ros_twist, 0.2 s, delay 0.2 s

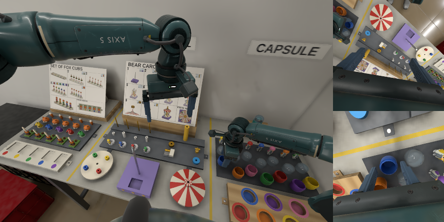R 413 -342 44, -1 0 -100, 91 -41 -1, 57. L 409 -77 361, 0 0 -100, 0 100 0, 110. Base. Head -10 40. Camera 113 -15 628, 75 -13 -64, -17 -98 0

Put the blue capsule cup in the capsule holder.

right_twist: {linear: {x: -0.001, y: 0.002, z: -0.017}, angular: {x: 0.00, y: 0.00, z: 0.00}}
right_gripper: {position: 0.039}
left_twist: {linear: {x: 0.000, y: 0.000, z: 0.000}, angular: {x: 0.00, y: 0.00, z: 0.00}}
left_gripper: {position: 0.110}
cmd_vel: {linear: {x: 0.000, y: 0.000}, angular: {z: 0.00}}
head: {pan: 0.00, tilt: 0.00}
